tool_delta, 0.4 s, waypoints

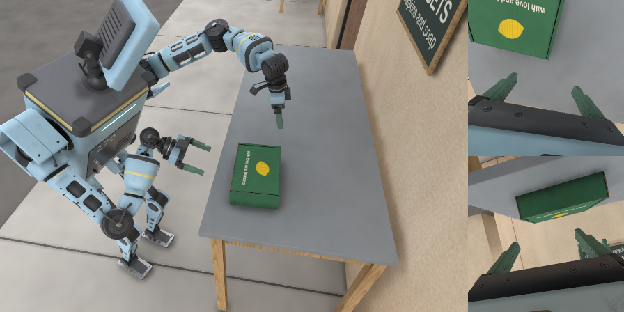R -112 823 791, 92 38 -14, 16 -1 99, 110. L 176 733 937, 20 98 -3, 14 0 99, 109. Base. Camera 973, 0 71 70, 100 0 0

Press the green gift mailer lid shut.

R501497498500500500500 L503508497500500500500 B500500500
